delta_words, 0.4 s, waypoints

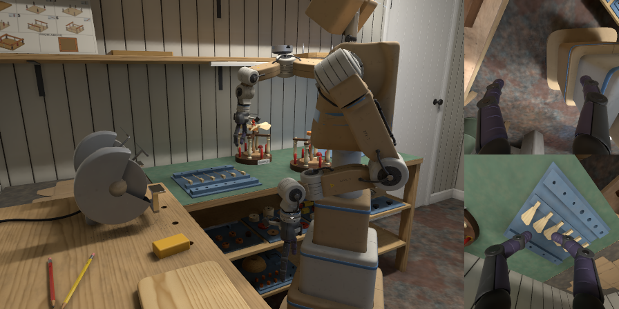R 30 298 1425, -11 99 5, -44 0 -90, 32, tips 0 -24 146, 0 24 146. L 167 559 848, 0 100 0, 40 0 92, 126, tips 0 75 146, 0 -74 147. Base. Camera 1263, 0 24 97, 100 1 0

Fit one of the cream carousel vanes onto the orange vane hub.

R right 10 down 70 away 10 tipnear 3 cw 29 tipright 4 close 14t500507499i500490498 L right 0 tipaway 0 B500500500
